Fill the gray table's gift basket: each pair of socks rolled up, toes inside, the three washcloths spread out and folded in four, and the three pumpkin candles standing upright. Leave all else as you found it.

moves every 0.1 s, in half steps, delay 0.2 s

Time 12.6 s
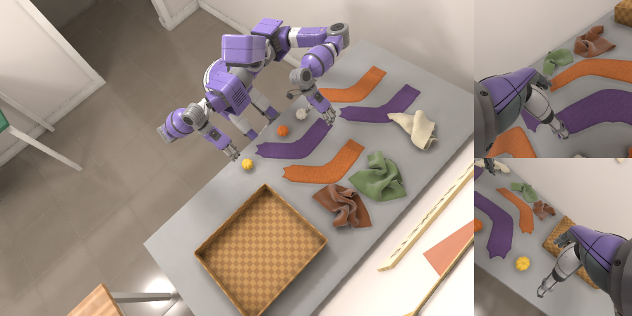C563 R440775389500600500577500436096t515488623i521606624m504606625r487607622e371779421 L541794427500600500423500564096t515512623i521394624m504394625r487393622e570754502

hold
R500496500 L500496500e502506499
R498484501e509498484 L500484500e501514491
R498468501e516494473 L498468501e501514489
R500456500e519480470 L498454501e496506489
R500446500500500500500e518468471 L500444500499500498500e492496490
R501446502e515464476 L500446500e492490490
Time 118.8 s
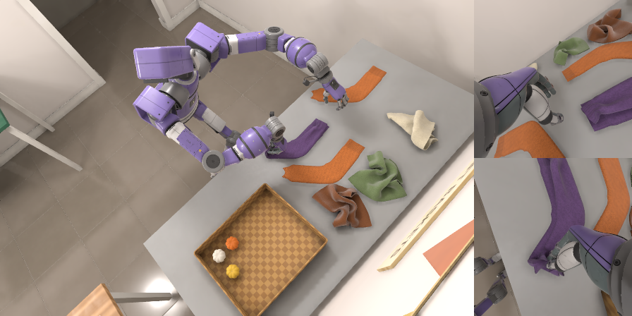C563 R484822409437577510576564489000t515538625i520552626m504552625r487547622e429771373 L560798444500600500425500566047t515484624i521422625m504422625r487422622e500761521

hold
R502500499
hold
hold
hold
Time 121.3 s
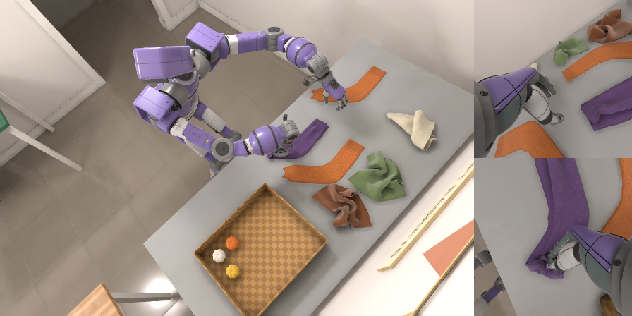C563 R490825408426567511566574489000t515539625i523551626m504552625r487548622e438769384 L560798444500600500425500566047t515484624i521422625m504422625r487422622e500761521

Rt500490500i499512499m500511501
Rm500511502r500506500
Rt500498500m500511502
Ri500503500m500511503
Rt500501500m500511503
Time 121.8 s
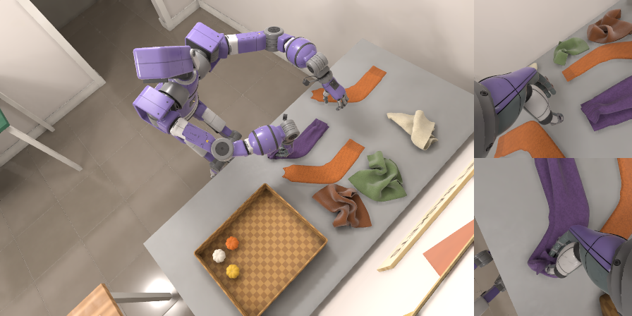C563 R490825408427567511566574489017t515530624i520564624m504559623r487563622e438769384 L560798444500600500425500566047t515484624i521422625m504422625r487422622e500761521

Ri500502501m500511504
Rm500512504
Rt500503500i500503501m500507503r500497500
Rt501509498i500499500m500502501
Rt501512497i500496499m500500501r500497500
Rt500507498i500497499r500498500
Rt500501500i501500500r500498500
Rt499497501r500498500
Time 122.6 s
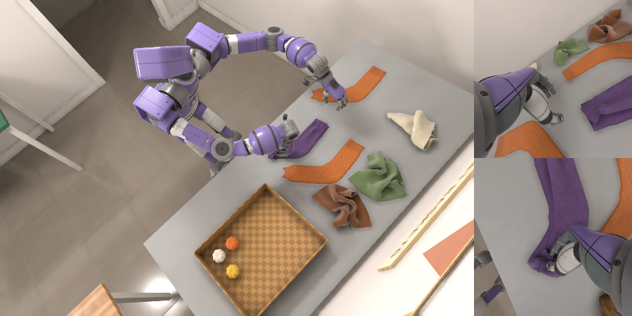C563 R490825408427567511566574489005t516540622i521562624m504558624r487560622e438769384 L560798444500600500425500566047t515484624i521422625m504422625r487422622e500761521

Rt499490502i500501501m500506501r500504500
Ri500501502m499507502
Ri500501501m499508502
Rt500495501i500504501m499512503r500504500
R500502500t500495500i500507500m500515502r500506500
R504498499502500499500i500507500m500516503r500506500
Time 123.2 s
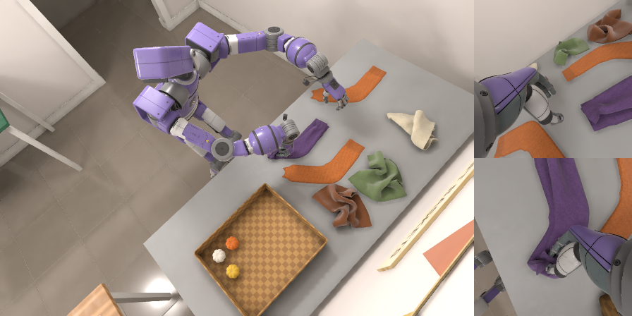C563 R490825408427567511566574489015t515531624i521562626m504559624r487563622e438769384 L560798444500600500425500566047t515484624i521422625m504422625r487422622e500761521

R508494497501500497500i500506500m500515503r500505500
R510490499500500494500m500514503r500502500
R508486499499500492500r500499500
R506482498500498487500t500495500i500503500m500512501r500502500
R502482499498500482500t500490500i500507500m500514499r500508500
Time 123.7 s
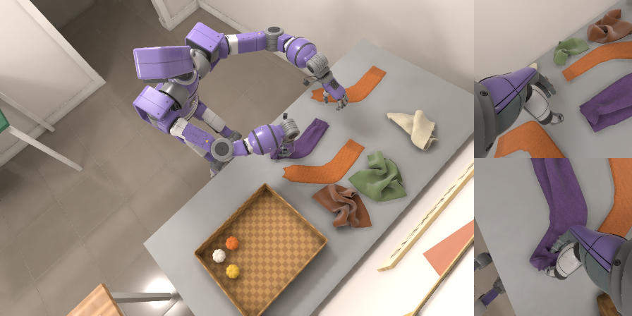C563 R492823408429570511569572489030t515527624i521570626m504572626r487570622e438768384 L560798444500600500425500566047t515484624i521422625m504422625r487422622e500761521

R496482501496500476500t500488501i500509500r500511500
R490486501497500472500t500491500m500500499e463502451
R486488503496500470500m500495500r500504500
R484488501495500468500m500494500
R484488503495500468500
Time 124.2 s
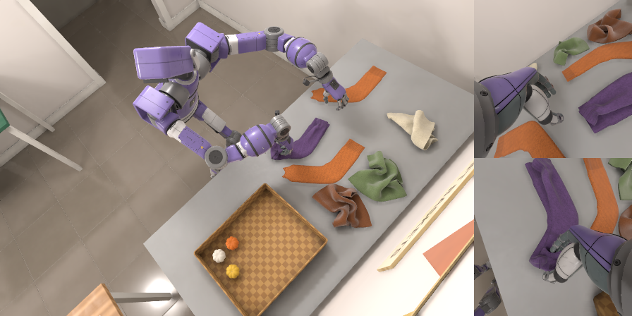C563 R492819408445583509582556488053t515514625i521580626m504585625r487580622e432768375 L560798444500600500425500566047t515484624i521422625m504422625r487422622e500761521

R486488503495500468500
R484490503495500468500
R484492501496500470500
R482494502495500468500t500497500i500503500m500503500r500503500
R480496503495500468500
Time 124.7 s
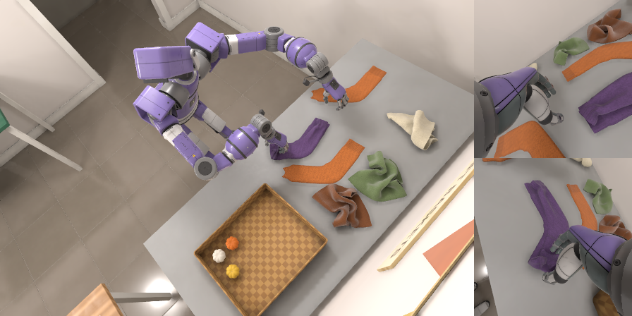C563 R489816408471596504595529486052t515513624i521580626m504580625r487580622e420770365 L560798444500600500425500566047t515484624i521422625m504422625r487422622e500761521

R476498504495500468500m500502500
R476502504496500470500e453514480
R476504504496500470500
R479504505497500472500
R480504505496500476500
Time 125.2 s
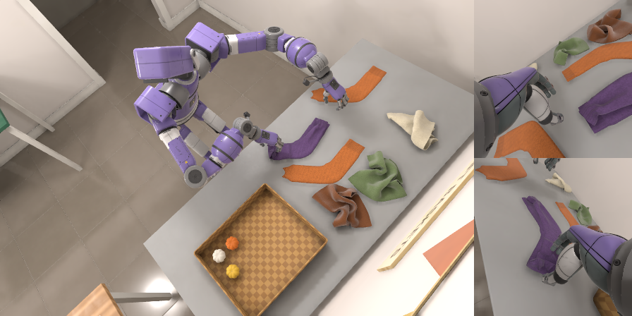C563 R484816409500600500599500485057t514511624i521583626m504583625r487583622e408774358 L560798444500600500425500566047t515484624i521422625m504422625r487422622e500761521

R486502503499500484500
R492500501499500490500
hold
hold
R509508497499500496500i500501500m500501500r500501500
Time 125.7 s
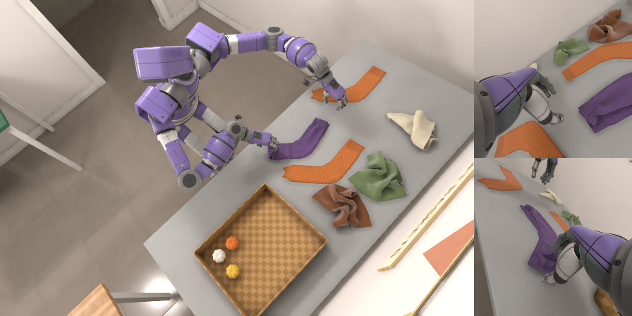C563 R481816409516599498597484485057t514511624i521583626m504583625r487583622e399778356 L560798444500600500425500566047t515484624i521422625m504422625r487422622e500761521

R518516492497500492500
R520520489497500492500
R518522490
R511526494
R506528498501500502500t501501500r500498500
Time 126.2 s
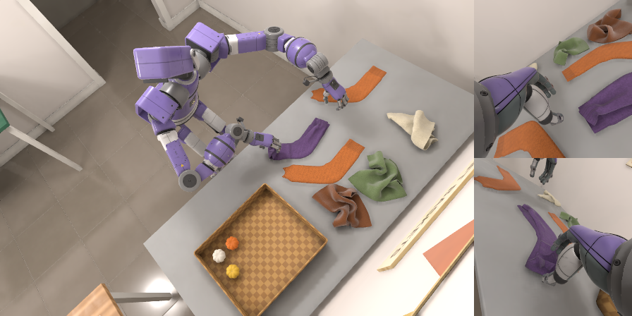C563 R485819408521598496597479485058t514510624i521584626m504584625r487584622e399780357 L560798444500600500425500566047t515484624i521422625m504422625r487422622e500761521

R502528499501502504500i500499500m500499500r500499500
R500524500501502504500t500503500i500498500m500497500r500497500e503502503
R498516501500500500500t500504500m500499500r500495500
R496506501499500496500t500512499i500494499m500497499
R494500502500500494500t500503500i500496500m500496500
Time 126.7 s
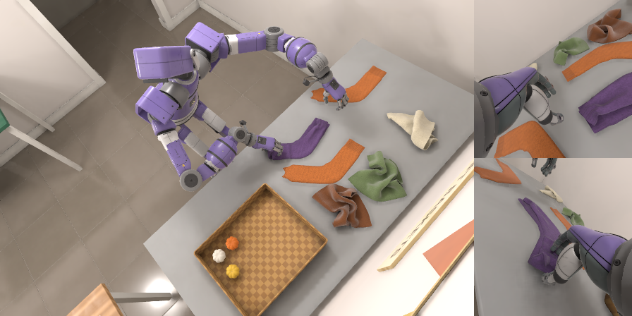C563 R486826407519598497597481485055t515512624i521582626m504582625r487582622e399783359 L560798444500600500425500566047t515484624i521422625m504422625r487422622e500761521

R494498500499500492500t500504500i500497500m500497500r500496500
R494500500500500494500t501512498i500492499m500495499r500495500
R494502502498500494500t500500501i500498500m500498500r500498500
R494500502498500494500t500499500i500497500m500496500r500498500
R494500500500500494500t499499501i500497501m500496501r500496500
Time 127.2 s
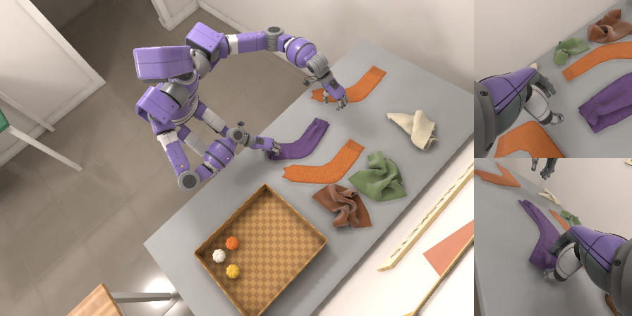C563 R484826407524597496596476485036t516525623i521574625m504577624r487575622e396784358 L560798444500600500425500566047t515484624i521422625m504422625r487422622e500761521

R494502500500500494500t500502500i500496500m500496500
R494502500499500492500t500503500i500495500m500495500r500495500
R494500502497500492500t500503500m500495500
R494500502498500494500t500503500m500499500r500496500
R494500502500500494500t501513497i500493498m500498499r500496500
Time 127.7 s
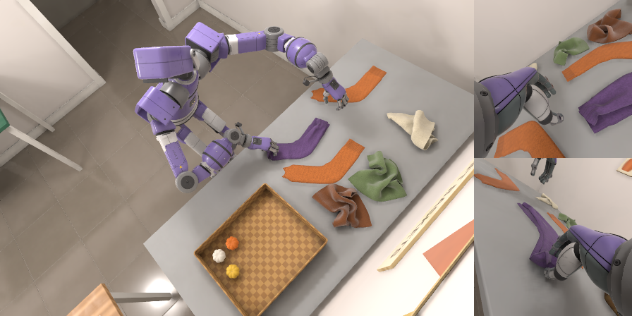C563 R483826408530595495594470485031t515524624i521569625m504571625r487569622e393785358 L560798444500600500425500566047t515484624i521422625m504422625r487422622e500761521

R496502501500500494500t502522493i499487496m500495498r500496500
Rt500500501i500499501m500496501r500499500
R498500501499500498500t500500501i500500501m500499501r500498500
Rt499489503i501505502r500501500
Rm500499500
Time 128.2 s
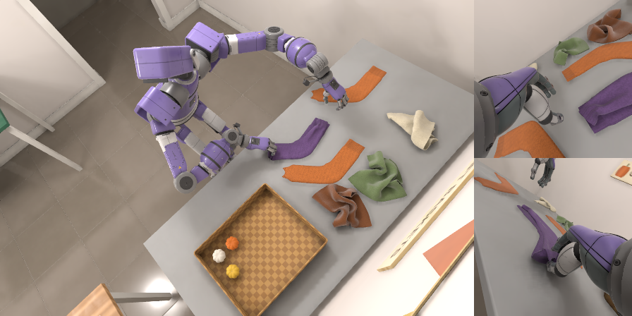C563 R482826408534594495593465485013t516536622i521562625m504566625r487565622e391787359 L560798444500600500425500566047t515484624i521422625m504422625r487422622e500761521

Rm500499500
Ri500501500
hold
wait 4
R506498498503500514500
R513494496503500528500t500502500i500498500m500499500r500495500
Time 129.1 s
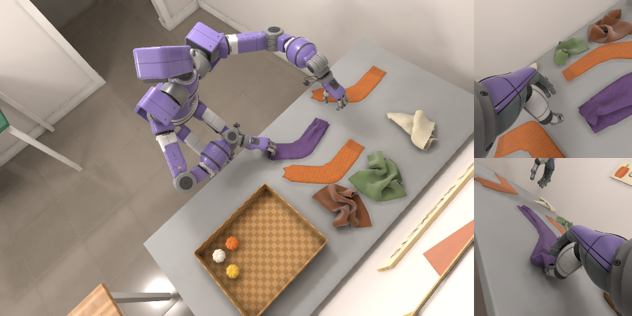C563 R482826408534594495593465485022t515528624i521565625m504565625r487566622e390787359 L560798444500600500425500566047t515484624i521422625m504422625r487422622e500761521

R518490496505500534500t500507499i500496499m500498499
R516492497506500536500t500501500i500499500m500499500r500498500e554462497
R514494497506500536500i500501500r500503500
R516494497505500534500t500497501m500501501
R518494496505500534500
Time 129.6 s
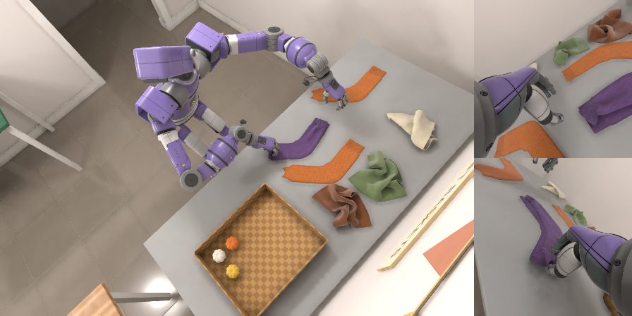C563 R484825407510599498598490484017t515531624i521563625m504564625r487562622e400781358 L560798444500600500425500566047t515484624i521422625m504422625r487422622e500761521

R518496496506500536500
R518498498506500536500
R518498498505500534500t500499500i500501500r500501500
R516498499504500530500
R518496498504500524500t500498500i500502500m500502500r500502500
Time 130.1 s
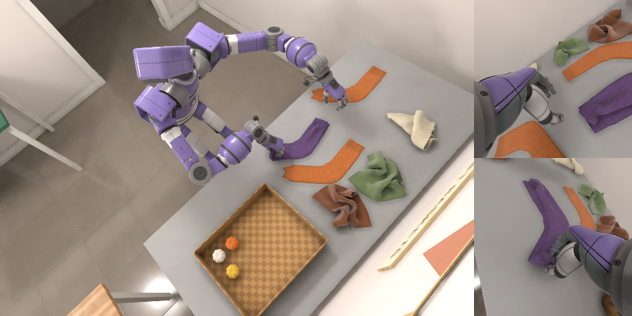C563 R488824407479598504596522485020t515529624i521564625m504565626r487565622e413774361 L560798444500600500425500566047t515484624i521422625m504422625r487422622e500761521

R520498497501500502500t500499500
R521498495497500480500t500498500
R520498495494500468500t500499500r500501500e478506484
R520498495494500464500t500499500i500501500m500501500e476508485
R520498497494500464500
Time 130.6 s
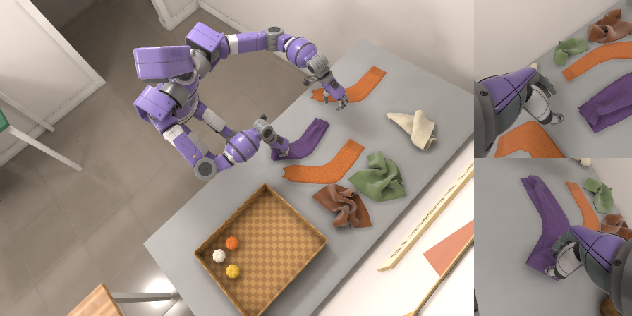C563 R492823406475597504596525485024t515527624i521566625m504566626r487567622e419773365 L560798444500600500425500566047t515484624i521422625m504422625r487422622e500761521

R518500498495500466500t500499500r500501500
R516500499495500466500
R516500499495500466500
R514492497495500466500
R510484499495500468500t500501500i500501500m500499500r500498500
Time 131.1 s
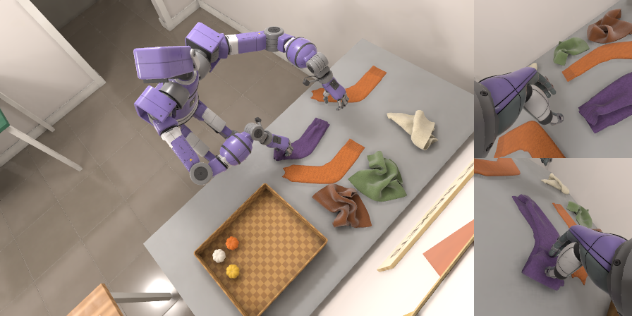C563 R499823405506600499599494485026t515526624i521567625m504567626r487568622e413776362 L560798444500600500425500566047t515484624i521422625m504422625r487422622e500761521

R506476500496500470500i500499500r500499500
R500476500495500474500
R490478501497500478500
R478482503498500482500e471506489
R472484505499500485500
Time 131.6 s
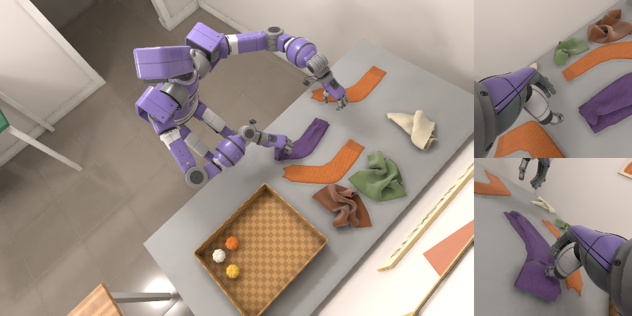C563 R501818405532595495594468485025t515527624i521567625m504566626r487567622e406781361 L560798444500600500425500566047t515484624i521422625m504422625r487422622e500761521

R472486503497500486500
R470490504498500488500
R470496504499500490500
R470502506499500492500
R470506506498500494500i500501500m500501500
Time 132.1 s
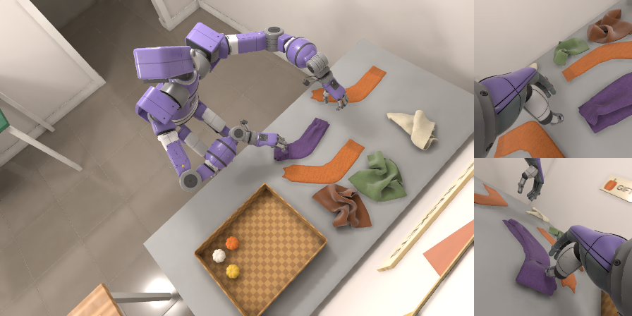C563 R494814406544590493588456486025t515527624i521566625m504566626r487567622e398784359 L560798444500600500425500566047t515484624i521422625m504422625r487422622e500762521

R468510506498500494500
R468510505498500494500
R468508505500500494500
R470508504
R482506504499500498500
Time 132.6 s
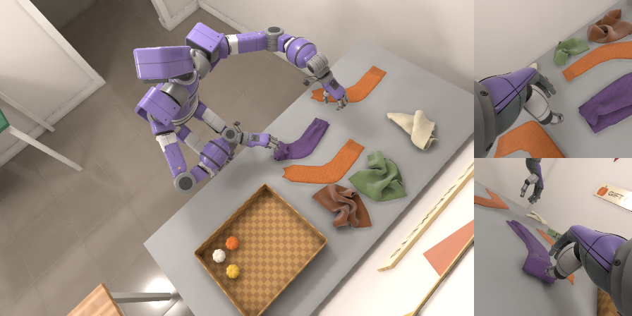C563 R486816407549587492586450487026t515527624i521567625m504567626r487567622e390787358 L560798444500600500425500566047t515484624i521422625m504422625r487422622e500762521

R494502502
hold
hold
R506502500501500504500t500497500i500502500m500502500r500503500
R511502501503500508500i500503500m500503500e518488496
R513502502501500510500t500496500i500504500m500504500r500504500
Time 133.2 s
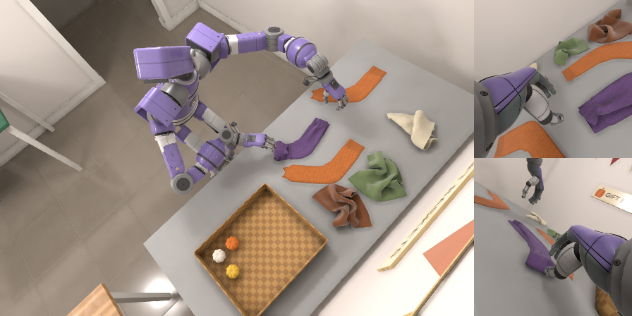C563 R483816408550586492585449487026t515527624i521567625m504567626r487567622e386788358 L560798444500600500425500566047t515484624i521422625m504422625r487422622e500761521

R513502502501498510500t500498500i500502500m500502500
R513504502501498510500t500496500i500504500m500504500r500504500
R513504502501500508500t500498500i500502500m500502500r500502500
R513502502501500508500t500495500i500505500m500505500r500505500
R515502501501500510500t500498500i500502500m500502500r500502500
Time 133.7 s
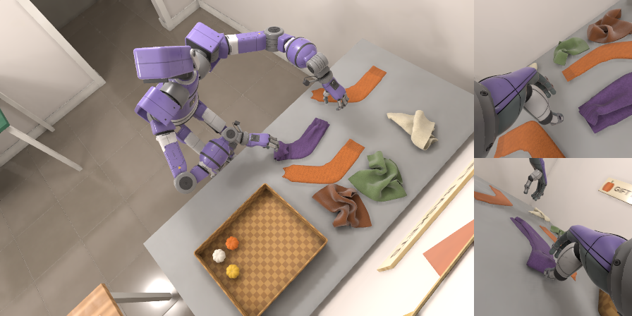C563 R486817408543590494589456487035t515522624i521572625m504572626r487572622e391786358 L560798444500600500425500566047t515484624i521422625m504422625r487422622e500761521

R515502501503500509500t500494500i500505500m500505500r500505500
R513504502503500509500t501498500i500502500m500502500r500502500
R513508500501500510500t501494500i500506500m500506500r500506500
R512512498501500510500t500498500i500502500m500502500r500502500
R512516498501500510500t500494500i500506500m500506500r500506500
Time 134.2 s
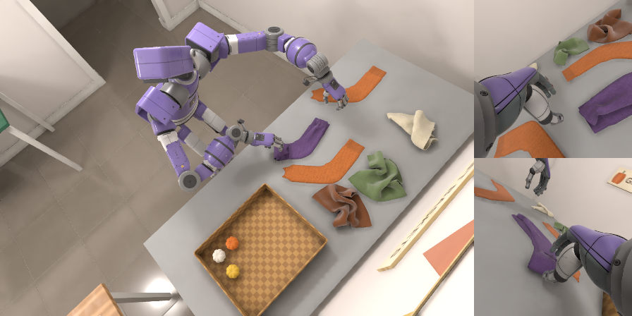C563 R489818408536593495592464486046t515516624i521578625m504578626r487578622e397785359 L560798444500600500425500566047t515484624i521422625m504422625r487422622e500761521

R513516500501500510500t500498500i499501500m500501500r500501500
R512518498503500514500t500495500i499504500m500504500r500504500
R510520499502500518500t500499500i499500500m500500499r500500499
R508520499503500522500
R504520499504500524500t500503500i500497500m500497500r500497500e528484503
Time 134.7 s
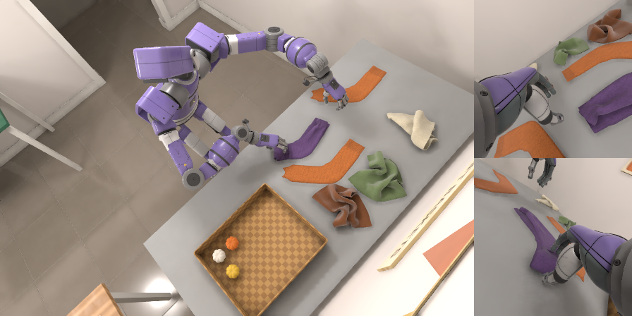C563 R492823408526596496595474485057t515511625i521583625m504583626r487583622e401784360 L560798444500600500425500566047t515484624i521422625m504422625r487422622e500761521

R500512500t500505500m500499500r500494500e517488501
R496504499t501512499i500494500m500497500
R492500501499500496500t500503500i501497500m500496500r500498500
R492500501t500505500i500496500m500497500r500496500
R492502503501500496500t501515497i500490499m500494499r500495500
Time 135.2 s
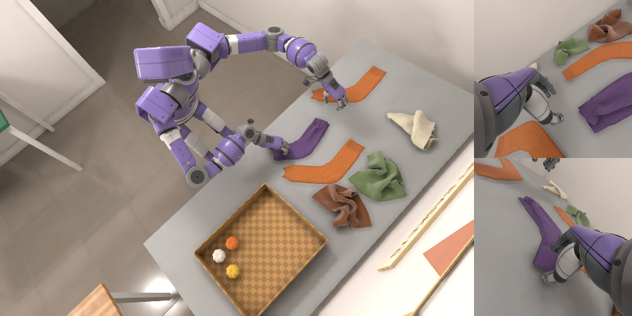C563 R492826408512599499598488485050t515516624i520580625m504581625r487578621e406781361 L560798444500600500425500566047t515484624i521422625m504422625r487422622e500761521

R494502502501500496500t502526493i500484497m500491498r500495500
R492500503499500496500t502525492i500484496m500490498r500495500
R492500501499500496500t501516495i500488497m500491499r500494500
R494500500499500496500t500505500i500494500m500494500r500493500
R494500500499500496500t500500501i500496500r500494500
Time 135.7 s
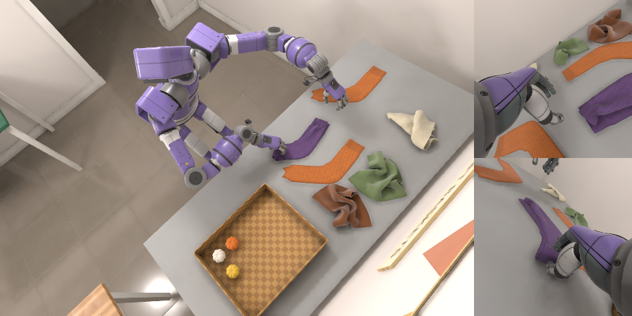C563 R491826408516599498598484485011t517541619i521563623m504570623r487572621e404783361 L560798444500600500425500566047t515484624i521422625m504422625r487422622e500761521

R494500500499500496500t499499501i500497500m500497500r500494500
R494502502501500496500t499499501r500495500
R494502502t499498501i500498500
R492500503499500498500t499498502m500499501r500498500
R496500499499500498500t499496502i500500501
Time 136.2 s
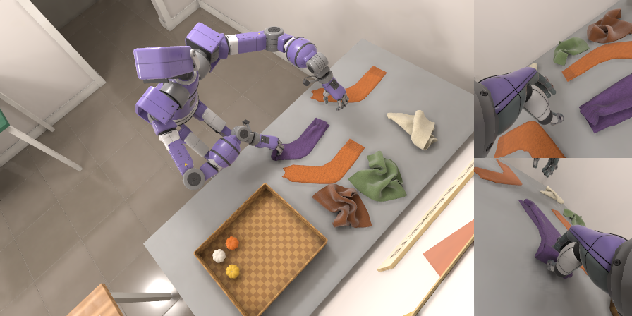C563 R489826409520598497597480485007t517540621i521561624m504564624r487563622e401784360 L560798444500600500425500566047t515484624i521422625m504422625r487422622e500761521

Rt499496502i500501501r500498500
Ri500500501r500497500
R500500500m500499500
Rt500498500
hold
Rr500499500
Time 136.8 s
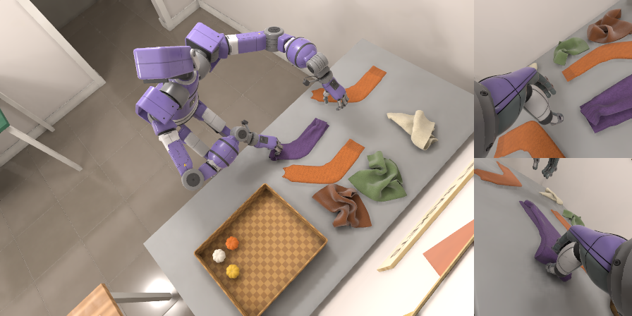C563 R488826409521598497597479485013t515534623i521561625m504563625r487558622e400784360 L560798444500600500425500566047t515484624i521422625m504422625r487422622e500761521

Ri500501500
hold
R504496499501500510500t500499500r500501500
R509492497503498527500t500498501i500502501m500501501r500504500
R514488497503496535500t500497501r500506500
R514488497504494537500i500502500r500505500
R514490497504494537500e552462510
R515494499504496537500e554464516
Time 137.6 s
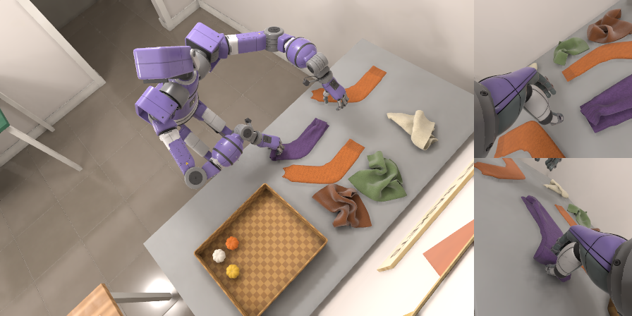C563 R489825408506600499599494486018t515531624i521563626m504564625r487561622e406780360 L560798444500600500425500566047t515484624i521422625m504422625r487422622e500761521

R515498499503496535500
R516498499504496537500
R516498497503496535500
R515498499501496535500r500501500
R515500499501496535500
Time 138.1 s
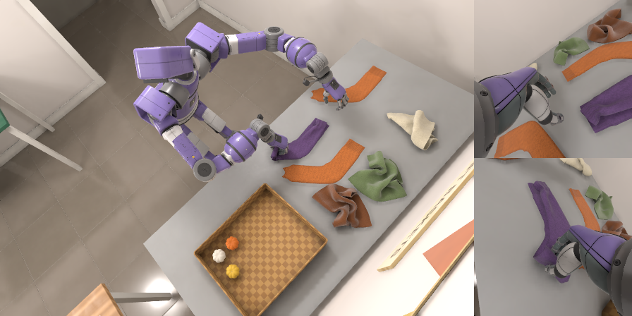C563 R492824408474596502596526491019t515530624i521564625m504564626r487564622e419772365 L560798444500600500425500566047t515484624i521422625m504422625r487422622e500761521

R515498499503496535500t500499500m500501500
R518500498503496535500
R522502497501496535500t500499500i500501500m500501500r500501500
R521502499500496519500t500499500m500501500
R518498498499498498500t500499500i500502500
